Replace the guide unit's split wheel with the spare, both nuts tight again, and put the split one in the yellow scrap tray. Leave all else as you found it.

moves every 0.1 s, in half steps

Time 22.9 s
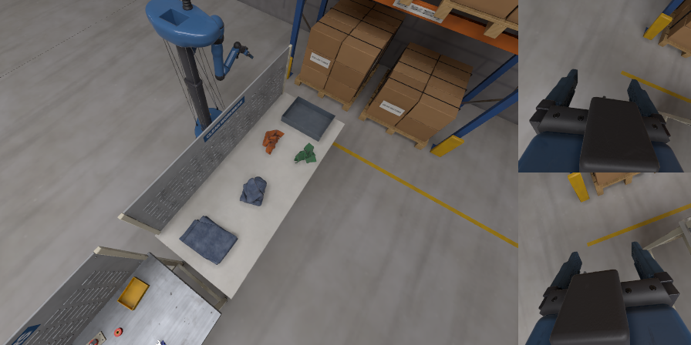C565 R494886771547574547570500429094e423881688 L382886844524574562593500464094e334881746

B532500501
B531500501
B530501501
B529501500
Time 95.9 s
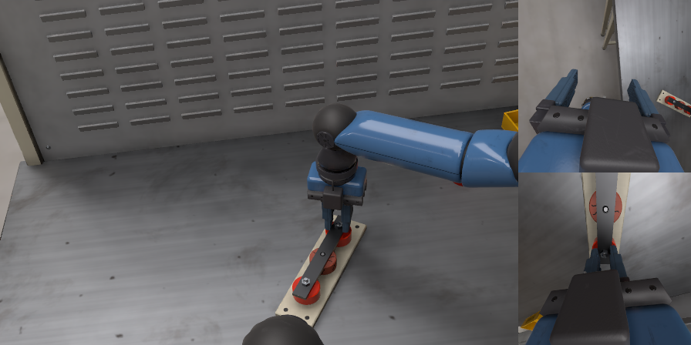C543 R509734467500600500407500536021e576660427 L460678341451586513519496598094e540687319

R502500501500612500500
R503498500500614500500
R501498498500614500500
R500500500501612498500
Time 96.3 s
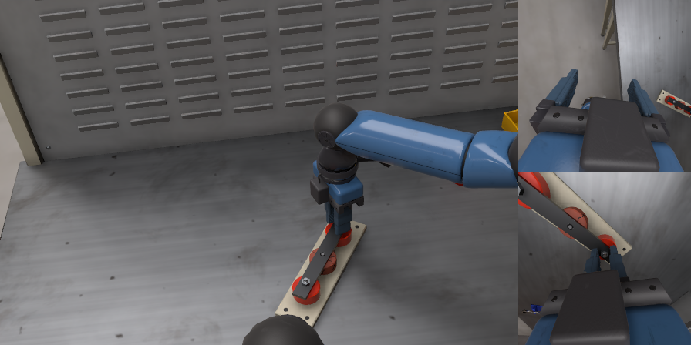C543 R509734467500600500468500595021e577661427 L460678341451586513519496598094e540687319

R500500500501612498500
R500500500500614500500
R500500500500612500500
R500498500500612500500
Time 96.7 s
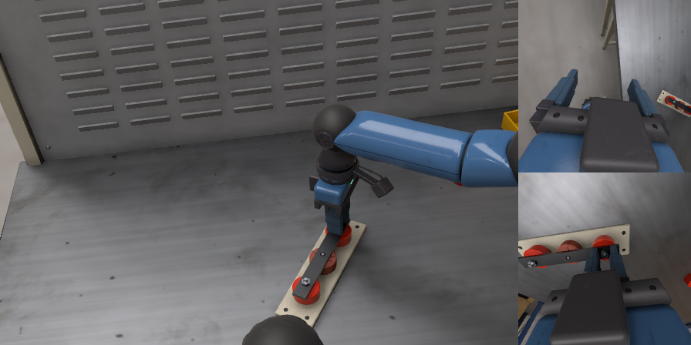C543 R509734467501600500551500586021e576660427 L460678341451586513519496598094e540687319

R500498500500614500500
R501500498500614500500
R500500500502612501500
R500498500502612501500
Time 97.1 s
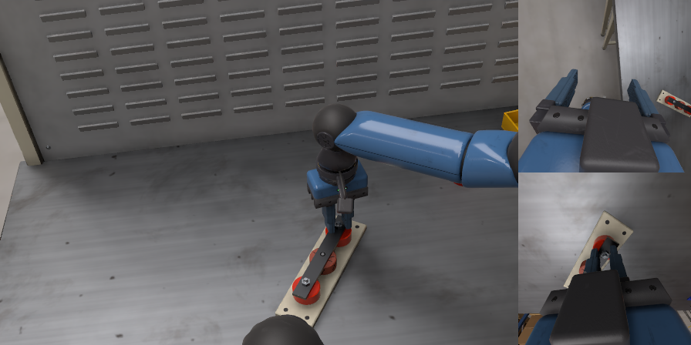C543 R509734467500600500599500516021e576660427 L460678341451586513519496598094e540687319

R500498500500612500500
R501500498500612500500
R500500500500614500500
R500500500500614500500
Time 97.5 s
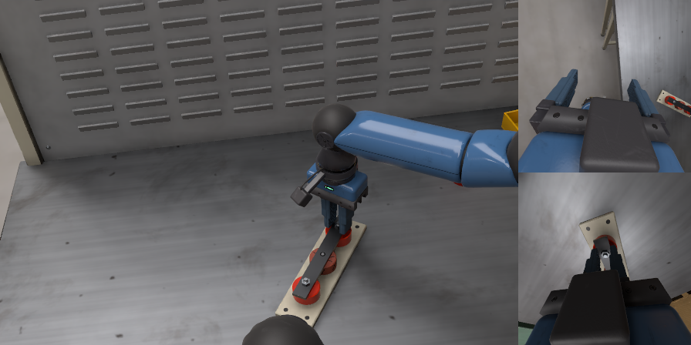C543 R509734467501600500575499434021e576660427 L460678341451586513519496598094e540687319

R500500500500612500500
R500498500500586500479
R500498500502542501500
hold
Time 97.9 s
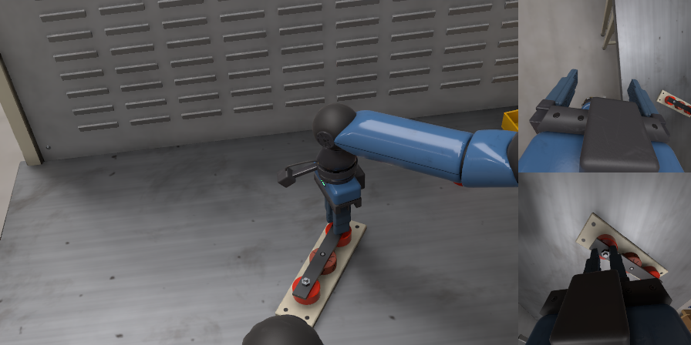C543 R509734467500600500534500406020e576660427 L460678341451586513519496598094e540687319

R501500498500500500500
hold
hold
R502500501500474500500
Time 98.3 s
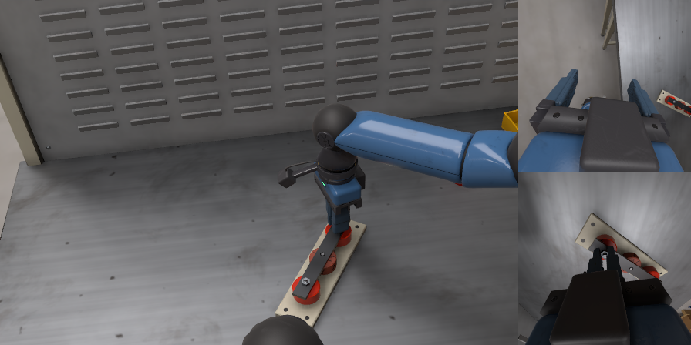C543 R509734467500600500537500407012e577661427 L460678341451586513519496598094e540687319

R502500501500428500500
R500500500500396500500
R500500500500388500500
R500500500500388500500
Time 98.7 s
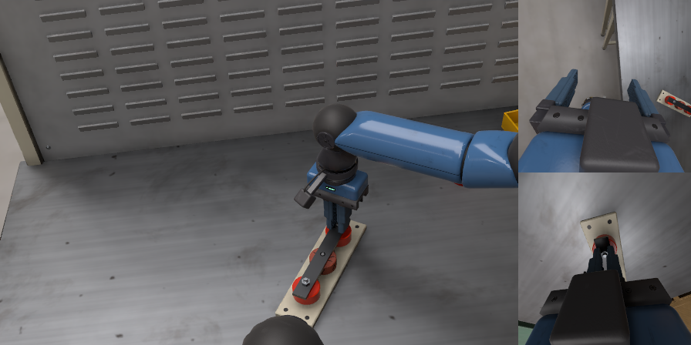C543 R509734467500600500591500459012e577661427 L460678341451586513519496598094e540687319

R502500501500388500500
R502500501500386500500
R499500502500386500500
R499500502500386500500
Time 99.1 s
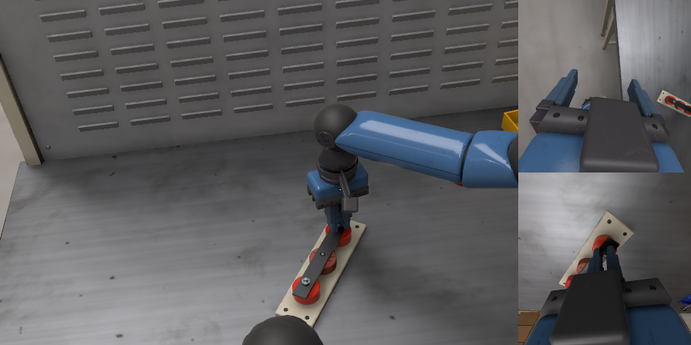C543 R509734467500600500590500544012e577661427 L460678341451586513519496598094e540687319

R499500502500388500500
R499500502500388500500
R499500502500388500500
R499500502500388500500
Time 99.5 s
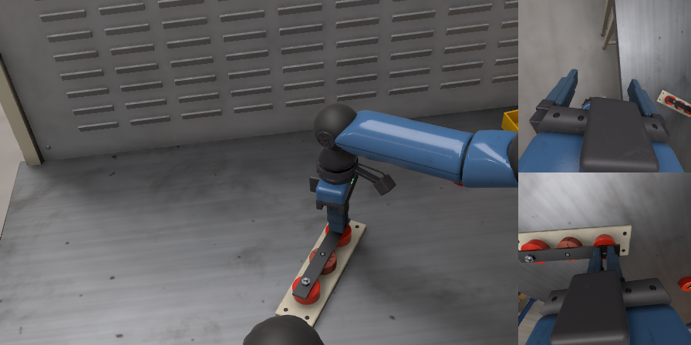C543 R509734467500600500525500597012e577660427 L460678341451586513519496598094e540687319

R499500502500386500500
R499500502500386500500
R500500500500388500500
R500500500500388500500
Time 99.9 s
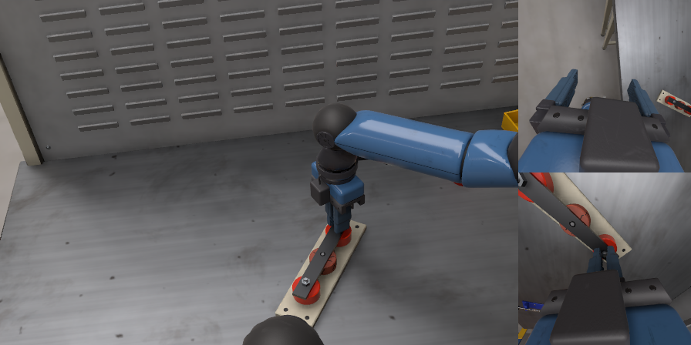C543 R509734467501600500442500581012e576660427 L460678341451586513519496598094e540688319

R500500500500388500500
R500500500499386502500
R500500500499386502500
R500500500500388500500
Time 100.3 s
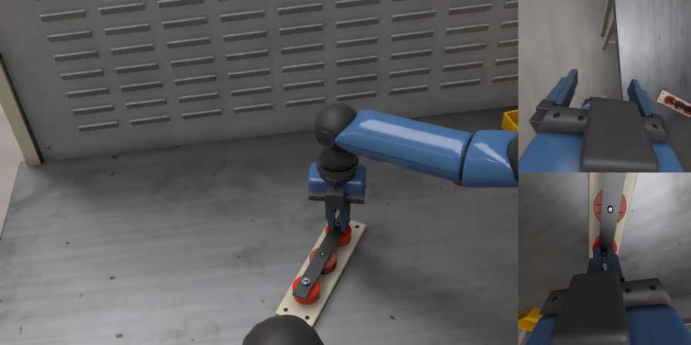C543 R509734467500600500400500507012e577661427 L460678341451586513519496598094e540687319

R500500500500388500500
R500500500500386500500
R500500500500386500500
R500500500500414500500
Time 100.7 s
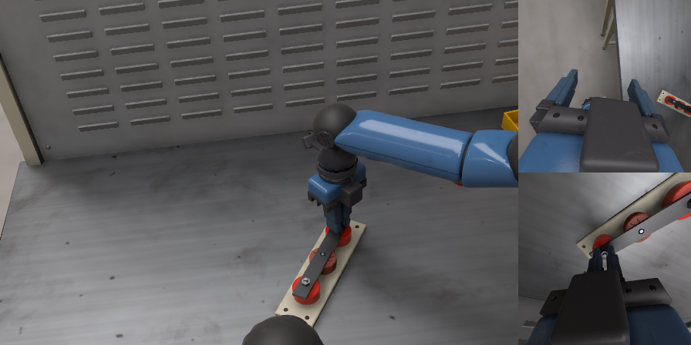C543 R509734467500600500428500430012e576660427 L460678341451586513519496598094e540687319

R500500500500460500500
hold
hold
R500500500500500500510
R500500500500500500509
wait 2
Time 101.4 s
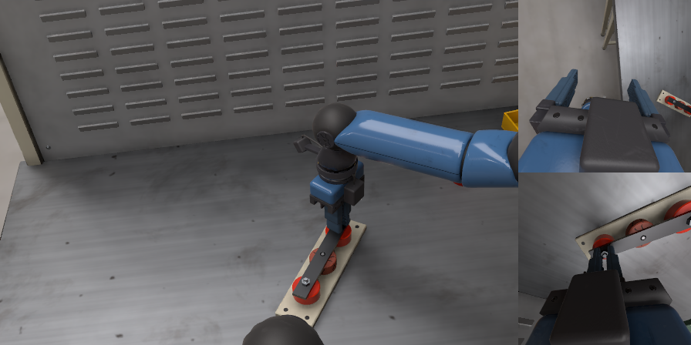C543 R509734467500600500436500423012e576660427 L460678341451586513519496598094e540687319

hold
hold
R500498500500508500500
R500498500500548500500
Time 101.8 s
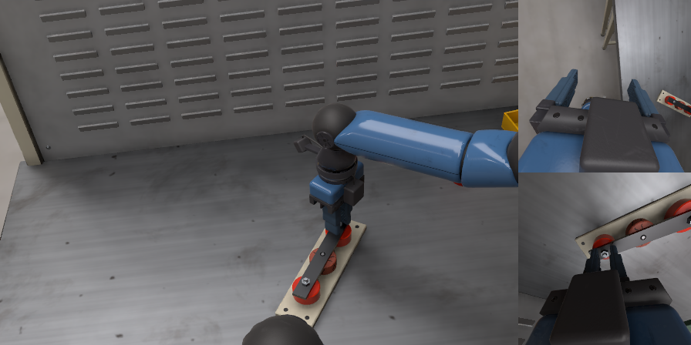C543 R509734467500600500434500425021e576660427 L460678341451586513519496598094e540687319

R500500500500592500500
R502500501500610500500
R502498501500612500500
R501498498500614500500
